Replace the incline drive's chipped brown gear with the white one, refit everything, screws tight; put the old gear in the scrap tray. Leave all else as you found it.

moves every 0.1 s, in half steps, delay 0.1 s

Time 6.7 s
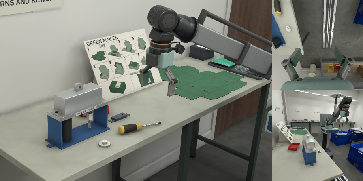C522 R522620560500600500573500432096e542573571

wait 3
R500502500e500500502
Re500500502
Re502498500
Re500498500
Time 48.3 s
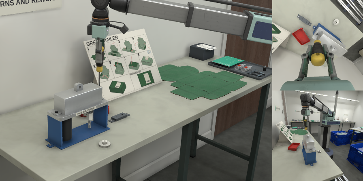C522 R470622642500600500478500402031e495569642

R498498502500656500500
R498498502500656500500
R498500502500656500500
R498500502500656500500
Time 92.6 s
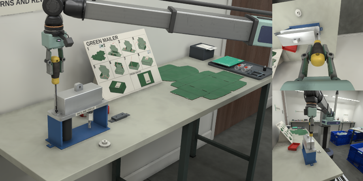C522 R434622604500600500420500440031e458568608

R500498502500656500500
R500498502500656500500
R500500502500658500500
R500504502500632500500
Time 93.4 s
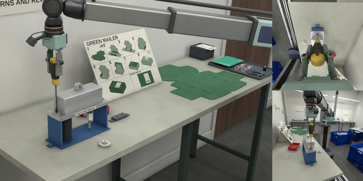C522 R434623605500600500424500565031e458569609

hold
hold
R500506500502452500500
R500506500502406500500
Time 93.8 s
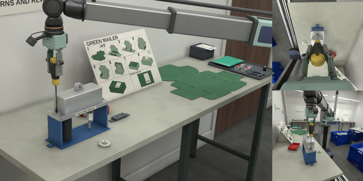C522 R434623605500600500424500565031e458569609

R500506498502366500500
R500506498500352500500
R500506498500348500500
R500506500500346500500
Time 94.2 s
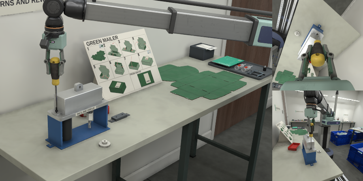C522 R434623605500600500400500503031e458569608

R500506500500346500500
R500506500502344500500
R500506500502346500500
R502506500502346500500
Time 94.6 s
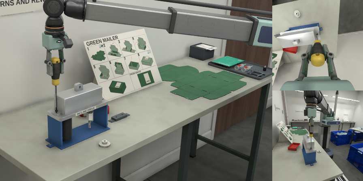C522 R434623604500600499431499427031e459569608

R502506500502346500500
R502506502502344500500
R500506502502344498500
R500506502502346498500
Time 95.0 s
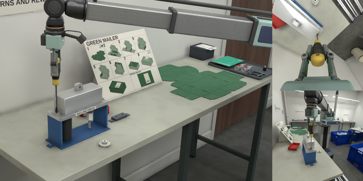C522 R434623604499600499509499400031e459569608

R499506504502346498500
R499506504502346500500
R499506504502346500500
R499506504502346500500
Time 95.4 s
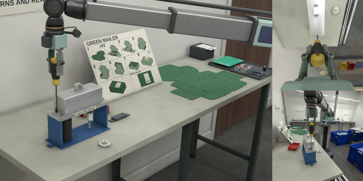C522 R434623605500600499580500440031e459569608

R498506502502344500500
R498506502502344500500
R498506502500346500500
R498506502500354500500
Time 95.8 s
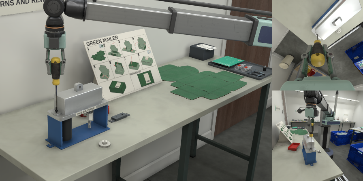C522 R434623605500600500598500521031e459569609

R498506502500392500500
hold
hold
hold
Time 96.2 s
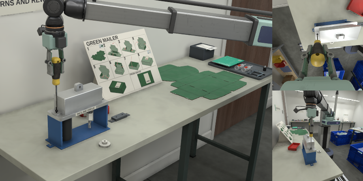C522 R434623605500600500572500569031e458569609

hold
hold
R500490500
R500472500
R500442500500510500500
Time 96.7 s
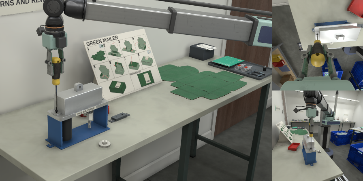C522 R434623605500600500571500570031e458569609

R502414500500522500500
R513394507500538500500
R530388514500548500500
R567408534500554500500
